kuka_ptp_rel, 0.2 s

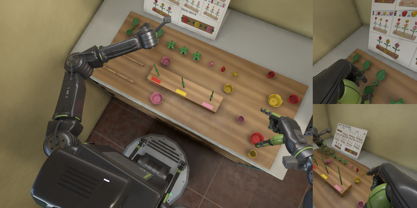R joints 82 88 -65 107 122 -62 9, 419 -318 277, -9 53 -85, 95 30 8, 72, tips 15 -12 123, 16 105 124, 6 44 74, -10 40 66, -22 39 60. L joints 76 33 -78 79 40 -91 114, 632 241 93, 22 -15 -96, -42 -90 4, 15, tips 15 -26 125, 15 -68 126, 7 -44 74, -10 -40 66, -22 -39 59. Torso joints 380. Base. Camera 231 -142 1017, 12 22 -97, 49 -86 -14

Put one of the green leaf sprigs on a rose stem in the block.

R: PTP_REL {A1 0.01, A2 0.03, A3 0.01, A4 0.06, A5 0.00, A6 0.01, A7 0.03}
R: GRIP(71.7)
L: PTP_REL {A1 1.47, A2 -7.12, A3 -1.38, A4 -13.52, A5 0.14, A6 -1.49, A7 -4.41}
